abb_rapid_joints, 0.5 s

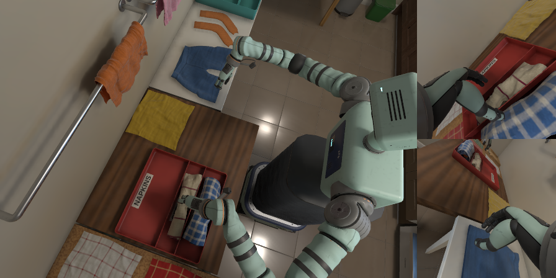R joints 53 47 -19 81 108 -97 -8, 584 -240 100, 1 0 -100, 47 88 0, 25, tips 13 20 104, 18 58 105, 3 58 105. L joints 46 77 -33 112 80 -80 70, 534 325 118, 1 0 -100, -100 0 -1, 71, tips 12 2 104, 18 -81 105, 4 -81 105. Torso joints 202. Base. Camera 518 425 1024, 4 -38 -92, -95 -31 8
T_ROB_R: MoveAbsJ [53.3,47.1,-18.6,81.2,108.3,-96.9,-7.8], vmax, fine, tool0;
T_ROB_R: g_MoveTo 25.3;
T_ROB_R: Set_thumb [13.1,20.4,104.3];
T_ROB_R: Set_index [17.8,58.4,104.9];
T_ROB_R: Set_middle [3.3,58.2,105.0];
T_ROB_L: MoveAbsJ [46.3,76.8,-32.8,112.2,79.6,-79.7,69.5], vmax, fine, tool0;
T_ROB_L: g_MoveTo 70.7;
T_ROB_L: Set_thumb [12.4,2.2,104.2];
T_ROB_L: Set_index [17.9,-81.2,104.9];
T_ROB_L: Set_middle [3.5,-80.9,105.2];
Set_torso [202.2];
Set_base [0.0,0.0,0.0];

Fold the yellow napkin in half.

T_ROB_R: MoveAbsJ [52.5,48.1,-18.3,83.6,108.6,-96.9,-6.7], vmax, fine, tool0;
T_ROB_R: g_MoveTo 24.8;
T_ROB_R: Set_thumb [13.0,20.7,104.3];
T_ROB_R: Set_index [17.5,58.9,105.0];
T_ROB_R: Set_middle [3.2,58.4,105.1];
T_ROB_L: MoveAbsJ [45.6,78.2,-32.2,114.0,79.7,-79.6,70.5], vmax, fine, tool0;
T_ROB_L: g_MoveTo 71.1;
T_ROB_L: Set_thumb [12.5,2.6,104.4];
T_ROB_L: Set_index [17.8,-81.4,105.2];
T_ROB_L: Set_middle [3.6,-81.1,105.2];
Set_base [92.6,-0.8,0.2];
